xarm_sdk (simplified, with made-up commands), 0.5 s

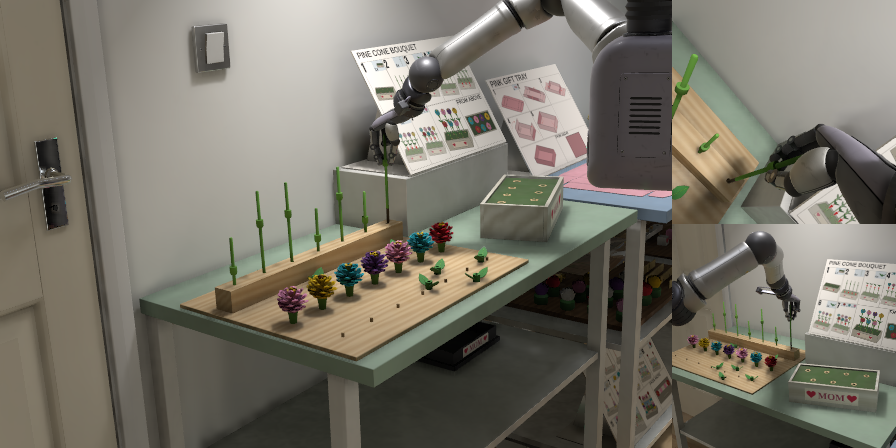R 568 -328 945, 0 0 -100, 95 -31 0, 6, tips 13 27 105, 20 47 106, 5 45 105, -9 35 51. Base. Camera -15 1337 1311, 37 -89 -27, -93 -38 -5
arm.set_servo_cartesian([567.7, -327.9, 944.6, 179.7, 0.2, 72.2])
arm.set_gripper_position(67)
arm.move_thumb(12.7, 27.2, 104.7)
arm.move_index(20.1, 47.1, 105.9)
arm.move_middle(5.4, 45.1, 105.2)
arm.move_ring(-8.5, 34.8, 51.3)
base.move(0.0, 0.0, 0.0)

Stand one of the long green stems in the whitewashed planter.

arm.set_servo_cartesian([504.9, -378.6, 1023.4, 180.0, 0.0, 75.8])
arm.set_gripper_position(0)
arm.move_thumb(13.7, 33.8, 102.6)
arm.move_index(19.1, 42.2, 103.9)
arm.move_middle(5.2, 44.0, 104.1)
arm.move_ring(-8.5, 34.8, 50.4)
base.move(0.0, -0.1, 0.0)
